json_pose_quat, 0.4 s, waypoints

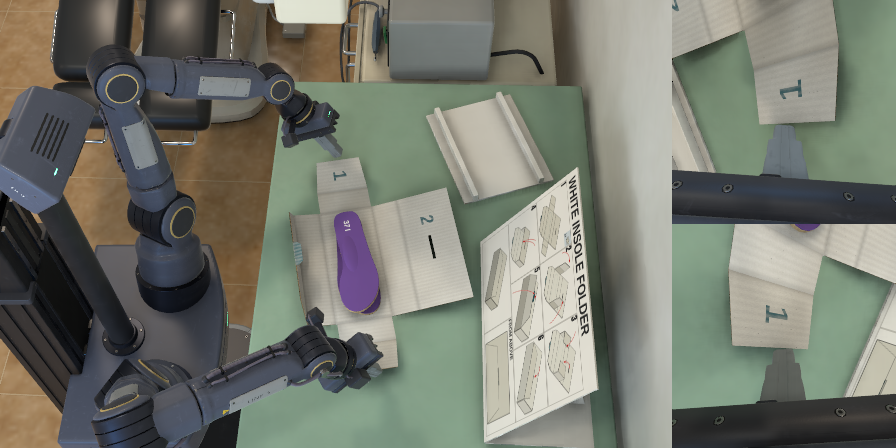R 499 -149 47, 45 25 -86, 75 42 51, 0. L 416 355 45, 51 -9 -86, -84 16 -52, 0. Base. Camera 530 -840 1602, -6 54 -84, 100 3 -5
{"right": {"position": [0.499, -0.149, 0.047], "rotation": [0.136, 0.488, 0.831, 0.229], "gripper": 0.000}, "left": {"position": [0.416, 0.355, 0.045], "rotation": [0.172, -0.616, 0.741, -0.207], "gripper": 0.000}, "base": [0.000, 0.000, 0.000]}

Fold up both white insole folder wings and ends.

{"right": {"position": [0.499, -0.161, 0.037], "rotation": [0.136, 0.489, 0.831, 0.230]}, "left": {"position": [0.414, 0.367, 0.035], "rotation": [0.172, -0.616, 0.740, -0.207]}}
